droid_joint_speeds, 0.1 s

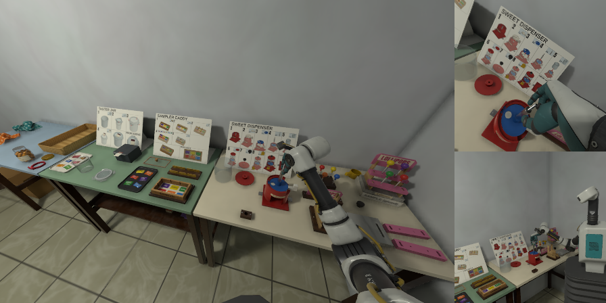R joints 23 40 107 30 -89 37, 518 -422 203, 6 15 -99, 90 -43 -1, 14, tips 15 27 124, 15 67 125, 6 44 73, -10 41 65, -22 39 59. Torso joints 364. Base. Camera 90 -29 681, 78 -22 -59, -27 -96 0

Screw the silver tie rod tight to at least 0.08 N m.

[0.00, 0.00, 0.00, 0.00, 0.00, 0.00, 0.90, -0.002, 0.039, 0.000, 0.006, -0.044, 0.002, 0.001, -0.002, 0.009, 0.000, 0.000, 0.000, 0.000, 0.000, 0.000, 0.000, 0.000, 0.000, 0.00]
